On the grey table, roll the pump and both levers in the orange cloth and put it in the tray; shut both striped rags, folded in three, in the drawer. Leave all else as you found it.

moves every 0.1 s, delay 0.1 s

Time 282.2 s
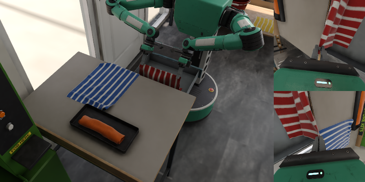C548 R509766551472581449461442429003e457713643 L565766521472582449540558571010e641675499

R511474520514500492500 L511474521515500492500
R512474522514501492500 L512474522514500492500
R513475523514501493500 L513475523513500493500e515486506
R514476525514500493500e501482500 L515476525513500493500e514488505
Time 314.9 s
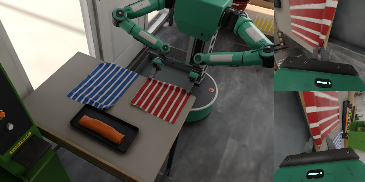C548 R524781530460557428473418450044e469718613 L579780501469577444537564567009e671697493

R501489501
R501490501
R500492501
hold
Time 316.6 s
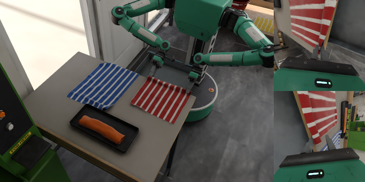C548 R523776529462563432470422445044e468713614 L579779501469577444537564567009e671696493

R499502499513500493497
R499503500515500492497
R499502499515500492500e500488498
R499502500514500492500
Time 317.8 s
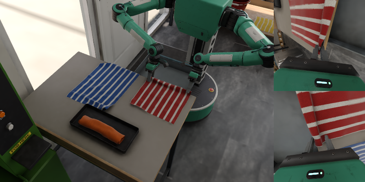C548 R522781528490598482453479414038e470707610 L579780501469577444537564567009e670696493

hold
R500499502500500500500
hold
R500499501500500500488
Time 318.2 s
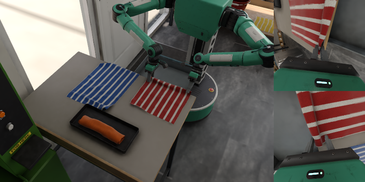C548 R522781528492598485453483414038e471708609 L579779501469577444537564567009e670696493

hold
R500500502500500500477
R501500502
R501500502
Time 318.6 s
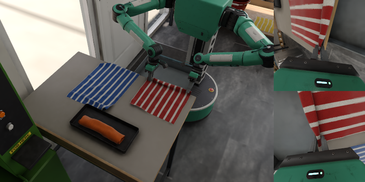C548 R522781528492599485453483414014e471708609 L579779501469577444537564567009e670696493

R501499502500500501493
R500499501500500500493
R500499501500500500495
hold
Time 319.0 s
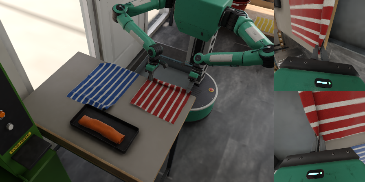C548 R523781529492599485453483414003e471708609 L579779501469577444537564567009e670696493

hold
hold
R500492500499500500500 L499493500502500499500
R500485500498500501500 L499487498505500497500
R499480500 L499482497507500496500
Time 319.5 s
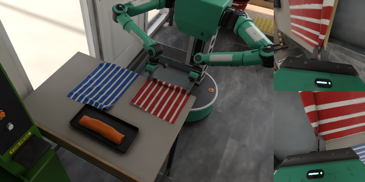C548 R523780528492598485453483414003e471707609 L579779501469578445537563568009e671696493

R499478500498501501500e501487500 L498481497508500495500
R500479500 L498482497507500496500
R500484500499500501500 L498485498506500497500
R500490500 L499491500
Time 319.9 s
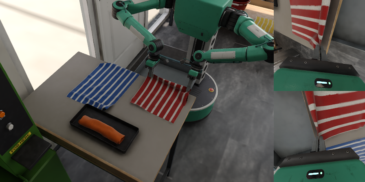C548 R522772528490598482452480415003e470702610 L578772499474585454541553574002e673689495

hold
hold
R500500501
hold
hold
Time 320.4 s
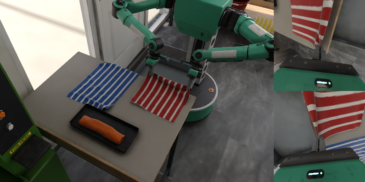C548 R522769528489598482453479414003e471701610 L578769499475586456542550576002e674688495

R498487498499500500500 L499487498504500497500e499489502
R496473495498500500500 L497473494509500495500e500480505
R495461492498500501500 L495461492512500493500
R494456491498500501500 L494456491513500492500
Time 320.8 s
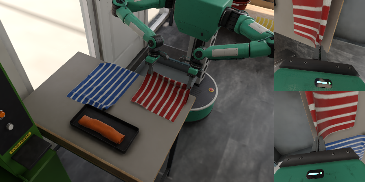C548 R521760526489597480453477415003e471696611 L577760496481592466545539580002e674681497

R494454490 L493453490512500493500
R493453490499500501500 L493453490510500495500
R493452489 L493453490506500497500
R493452489 L493453489e493483505
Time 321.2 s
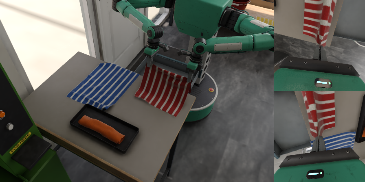C548 R518740521488597479453476415003e473687611 L574740491488597480547524585002e673674499

R492453489501500500500 L493452489501500499500e492481506
R492454490501500499500 L493453491e490483506
R493458493501500499500 L493458493501500499500
R493463498502500499500 L494463497501500499500
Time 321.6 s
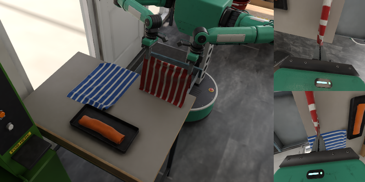C548 R515721516490598481453478414003e476679609 L571721487489598481548522585002e670667502

R495469507502501499500 L495469507502499498500
R496474518503501499500 L496474518503499498500
R497481529504500498500 L497481528504500498500
R498486535504500497500 L498486535504501498500
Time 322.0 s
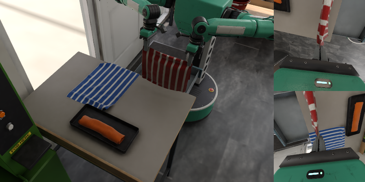C548 R513710522492599485452483414003e476674613 L569710493492599485548517586002e667662504

R499494537504500498500e488497522 L499493538504500497500e493490504
R501499538504500498500e488499523 L501499539504500498500e494491504
R504503541504500498500e487502524 L503502541504500498500
R506504543503500498500 L505504542504500498500
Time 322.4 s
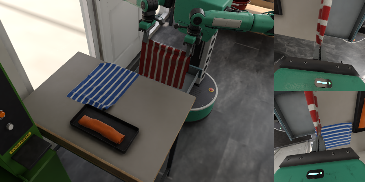C548 R513709539495599490452489413003e470674623 L569709509495599490548511587002e665658506

R507505544503500498500 L507505544503500498500
R508506544504500498500 L508506544503500499500
R509508541504500498500 L509507541504500498500
R511509538504500498500 L510509537504500498500e497496502
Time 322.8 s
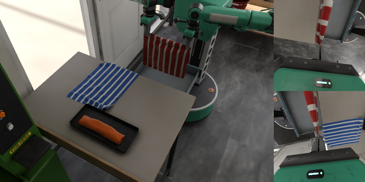C548 R516711555497600494452493413003e466675632 L572711525497600494548507587002e664657506

R512513534504500498500 L511513535504500498500
R513517533504500498500e494506515 L513517534504500498500
R514523532504500497500 L513523532505500498500
R514527531505500497500 L513528531505500498500
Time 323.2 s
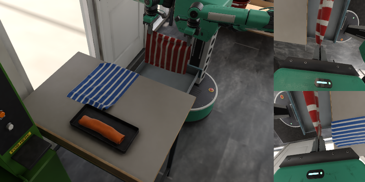C548 R521720571500600500452500412003e462679642 L577719542500600500548500588002e663657506

R513530529505500497500 L512530529504500498500
R512530527504500498500 L512529526504500497500e491506496
R510524522503500498500 L510524522504500498500e492505497
R508518517503500498500 L508518517503500499500
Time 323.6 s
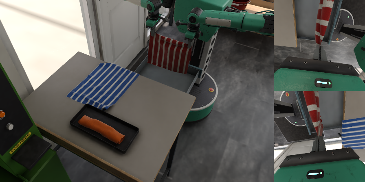C548 R526732582503600506452507412003e459685646 L582732553503600506548493587002e660659505

R505510509 L505510509
L502503503
hold
hold
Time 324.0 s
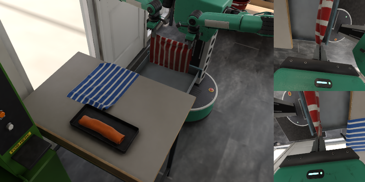C548 R527735584504600507452509413003e459686646 L583735555504600508548492587002e659660504

hold
hold
L501499500
hold
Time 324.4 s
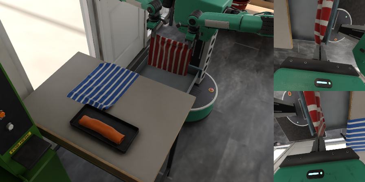C548 R527735584504600507452508413003e459686646 L583735555504600507548492587002e659660504

L501499500
hold
hold
hold
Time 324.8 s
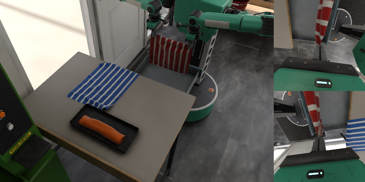C548 R527735584504600507452508413003e459686646 L583734555504600507548492587002e659660504

hold
hold
hold
hold
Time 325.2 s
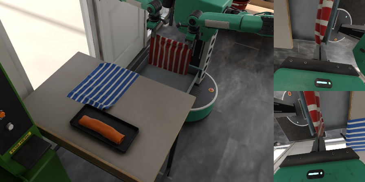C548 R527735584504600507452508413003e459686646 L583734555504600507548492587002e659660504

hold
hold
hold
hold
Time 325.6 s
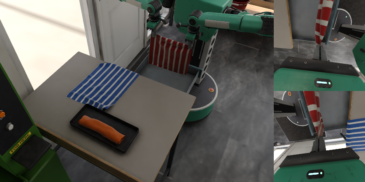C548 R527735584504600507452508413003e459686646 L583734555504600507548492587002e659660504

hold
hold
hold
hold
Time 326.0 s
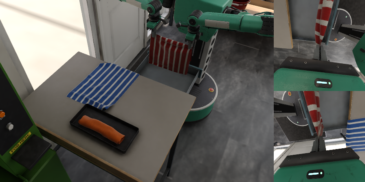C548 R527735584504600507452508413003e459686646 L583734555504600507548492587002e659660504

hold
hold
hold
R502506502 L502507502
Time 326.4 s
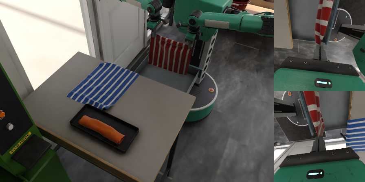C548 R527735584504600507452508413003e459686646 L583734555504600507548492587002e659660504

R503514503 L502515503
R503519504 L502519503
R502519504e499507500 L502519502
R501515501 L501516501
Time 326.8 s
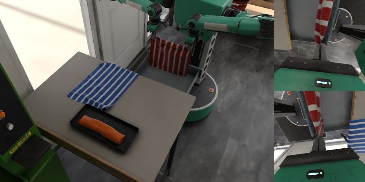C548 R527741585504600507452509413003e458689646 L583741555504600508548492587002e657662503

R500511499 L500512500
R499509497499500501500 L499509497499500500500
R498507495 L498507495498500501500
R497505493498500501500 L497505493e498500500
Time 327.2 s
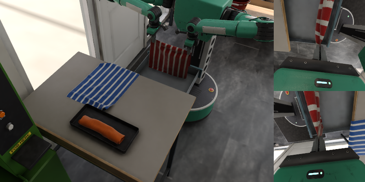C548 R527747584503600507452507413003e458691645 L583747554503600506548493587002e655665502

R496504491498500501500 L496504491498500501500
R494503488497500501500 L494503488498500501500
R492502486497500501500 L492503486498500502500
R492502485498500502500 L492502484498500502500
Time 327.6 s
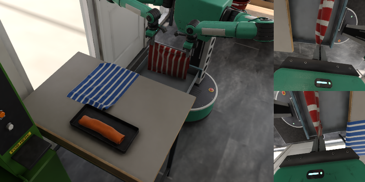C548 R524748579502600503452504412003e458692644 L580748550502600504548496588002e655665502

R492502484498500502500 L492502484498500501500
R492503484 L492503484498500501500
R491503484 L492503484
R491503483499500501500 L491503483
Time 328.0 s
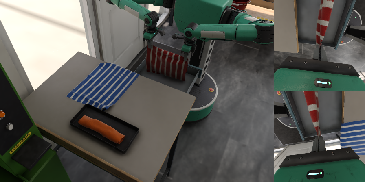C548 R521750572501600501452501412003e458693642 L576750543500600501548499588002e655667501

R492502484 L492503484499500500500
R493502487e502499493 L493502486
R495501490499500500500 L495501490
R498500494 L498500495499500501500
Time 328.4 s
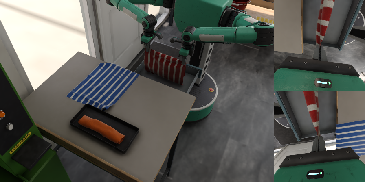C548 R517751565500600500452500412003e459694639 L573751535500600500548499587002e654670500

hold
R500499501
hold
hold
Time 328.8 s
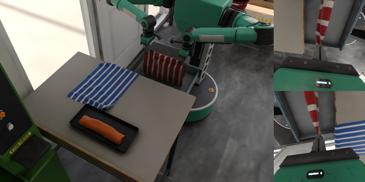C548 R516751565500600500452500412003e459694639 L572751535499600500548501588002e654670500

hold
hold
hold
hold
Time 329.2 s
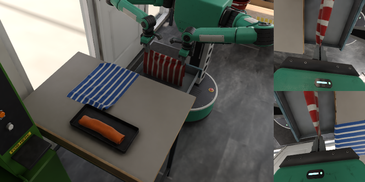C548 R516751565500600500452500412003e459694639 L572751535499600500548501588002e654670500

hold
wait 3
R498506494 L497506495e496502499
R494514487 L494514489
R491519483499500501500 L492520485499500500500
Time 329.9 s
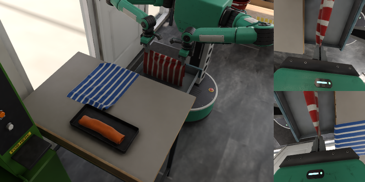C548 R516753563500600500452500412003e459696637 L572753534499600500548501588002e653671499

R490520481 L492521484
R491519482498500501500 L492519483498500501500
R490517483498500501500 L492518483498500501500
R491516483498500501500 L491516483498500502500
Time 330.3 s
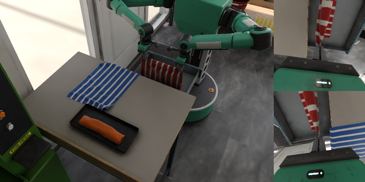C548 R512761556499600499452498412003e460699634 L568761527499600498548502588002e651675498

R491515483498500501500 L491515483498500502500
R492515485497500502500 L492515485497500501500
R494515489497500502500 L494516488497500501500e491506499
R496516492496500502500 L495516492496500502500
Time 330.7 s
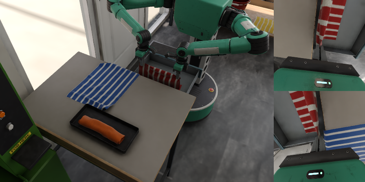C548 R508768548497600496452495413003e461703630 L564768520498600495548505587002e648679496

R498517495495500502500 L497516494496500503500
R499516497495500502500 L498515497496500503500
R499512498496500502500 L499513498496500502500
R500507499e500501499 L500507499
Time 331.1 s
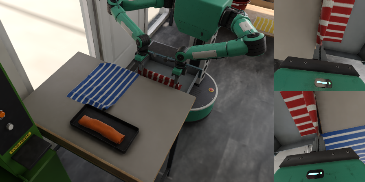C548 R506776545494599489452488413003e461707630 L562776516494599489548512587002e645682496

R500501500499500501500 L501502500499500501500
L501499501
hold
hold
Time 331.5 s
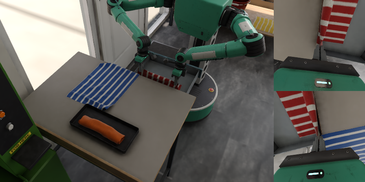C548 R506777545493599488452486413003e461707630 L562777516493599488548514587002e645682496

hold
R500502500 L500501500499500500500
R500504500499500501500 L501504501498500501500
R500506500498500501500 L501506501498500501500
R501506501497500501500 L501506502498500502500
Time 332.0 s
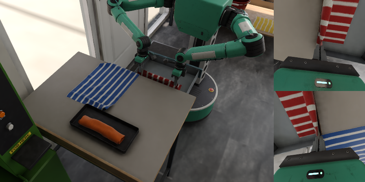C548 R506779545492599487452485413003e461708630 L562779516492599486548516586002e644683496

R502506503496500502500 L501506504497500502500
R503506506496500502500 L503507507496500502500
R504507509496500502500 L505507509496500502500
R505508511495500503500 L506508512495500503500
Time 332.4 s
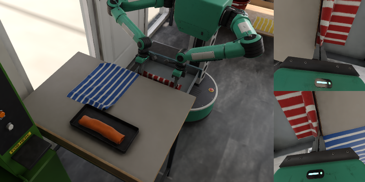C548 R506781546490598482453480414003e460709632 L563781518490598483547520586002e643683496

R507509513495500503500 L506509514495500503500
R507510515495500503500 L507510516494500503500
R507512517494500503500 L508512517494500503500
R508513518493500504500 L508513519494500504500e486509501
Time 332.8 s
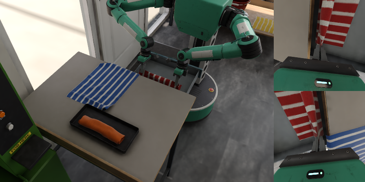C548 R509786552486596475454471416003e458713637 L566786524486596474546529584002e640686495

R509513518493500504500 L508513519493500504500
R509514519494500504500 L509514519493500504500
R508514519494500503500 L509515519494500503500
R508514518494500503500e500511508 L508515519494500503500
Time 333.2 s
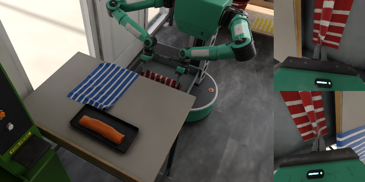C548 R512792558481592466455461419003e458717641 L568792531481592466545539581002e635690496

R508514517494500503500 L507514519494500503500
R508514516495500503500 L507514517495500503500
R507513515496500503500 L507513514496500503500
R506510511497500502500 L506511511497500502500e487515504
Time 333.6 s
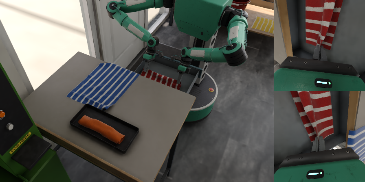C548 R515798566477588459457453423003e458722645 L571798538477588459543547577002e627699497

R504505507498500501500 L504506507498500501500e491508503
Le497503501
hold
hold
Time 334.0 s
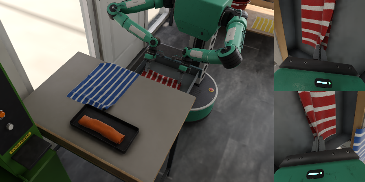C548 R516801569476587456458450424003e458726646 L573801542476586456542550576002e623703498

hold
R501500500500500500525 L501499500500500500525
hold
hold
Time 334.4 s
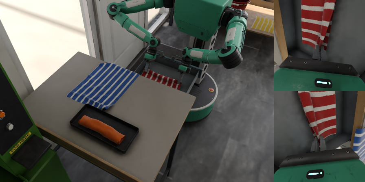C548 R516801569476587456458450424027e458726646 L573801541476587456542550576025e623703498

hold
hold
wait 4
R503492505501500500500 L503493505501500500500
R506484510502500499500 L506485510502500499500
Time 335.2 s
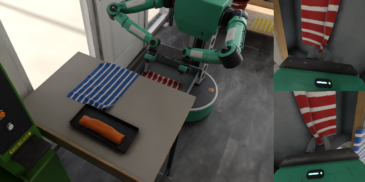C548 R516801569476587456458450424028e458726646 L573801542476587456542550576027e623703498

R508479512502500499500 L507479512502500499500
R506476511503500498503 L507476511503500498503e504480500
R502472507505500497500 L502472507505500497500e508472500
R496469504508500496504 L497469503507500496504
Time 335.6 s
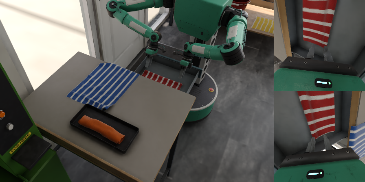C548 R518792574478589460457455422031e457721648 L575792546478589460543545578030e624698498

R490465502510500495500 L491465500510500495500
R485463502512500494505 L487463499512500493505
R481465503513500493500 L483464499513500493500
R478469503512500493503e499475514 L480469500512500493503e509489501
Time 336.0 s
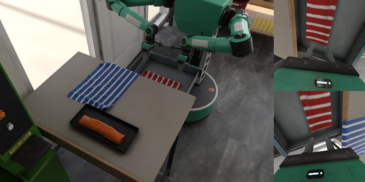C548 R512775575487596477454473416039e455707654 L570775546487596477547527584039e633682498

R476476502509500495500 L477476499510500495500e500490503
R474483500507500497504 L475483497507500496504
R470488498505500497500 L471488494505500497500
R465489495504500498503 L467490492504500498503
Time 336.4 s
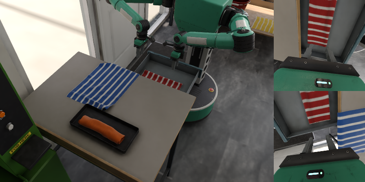C548 R500767575494599488452486413046e455702660 L558767545494599488548514587046e631679499

R461490491504500498500 L462491489503500498500
R458491489504501499503 L458491486503500499503
R455493488503501499500 L455492485503500499500
R454493486502500499500 L455494484502500499500
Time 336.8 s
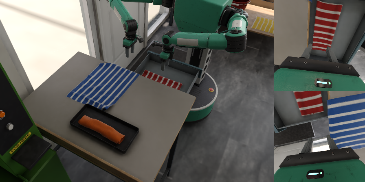C548 R482764570496600493452492413052e455701663 L540764539496600493548508587052e621682502

R453494486502500499500 L454495484502500499500
R454496486502500500500e501496487 L454496483502500499500
R457497486502500500500 L456497483502500500500e468511515
R458498485502500500500 L457499484501500500500
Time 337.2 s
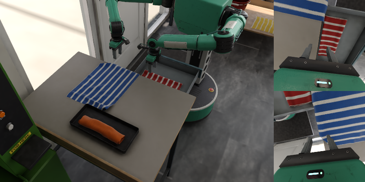C548 R462762564498600496452496413052e455700659 L520762532499600497549503587052e608687507

R458502485502500500500 L457503484501500500500
R458507484 L456509483501500500500
R458511483501500500500 L456512482501500500500
R460513483501500500500 L459513483501500500500
